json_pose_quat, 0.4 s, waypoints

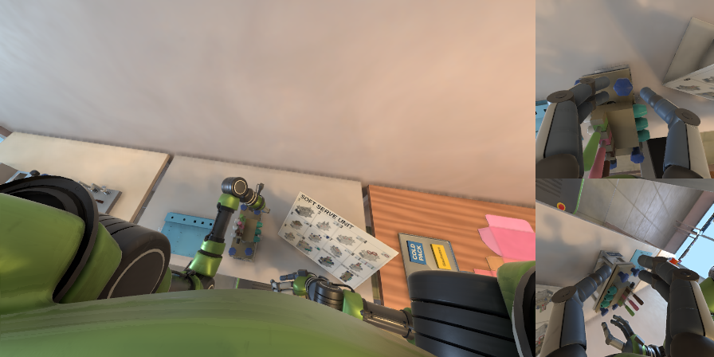R 112 -30 194, -5 74 -67, -52 56 65, 37, tips 0 -28 146, 12 26 147, -12 26 146. L 397 108 175, 17 -2 -99, -28 -96 -3, 42, tips 0 30 146, 12 -28 146, -12 -29 146. Base. Camera 98 10 975, 50 8 -86, 16 -99 0
{"right": {"position": [0.112, -0.030, 0.194], "rotation": [0.086, -0.257, 0.878, 0.395], "gripper": 0.037, "thumb": [0.000, -0.028, 0.146], "index": [0.012, 0.026, 0.147], "middle": [-0.012, 0.026, 0.146]}, "left": {"position": [0.397, 0.108, 0.175], "rotation": [0.002, -0.986, 0.141, -0.084], "gripper": 0.042, "thumb": [0.000, 0.030, 0.146], "index": [0.012, -0.028, 0.146], "middle": [-0.012, -0.029, 0.146]}, "base": [0.000, 0.000, 0.000]}

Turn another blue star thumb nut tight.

{"right": {"rotation": [0.087, -0.258, 0.878, 0.395]}, "left": {"position": [0.394, 0.112, 0.160], "rotation": [-0.001, -0.983, -0.183, -0.013], "middle": [-0.012, -0.030, 0.146]}}
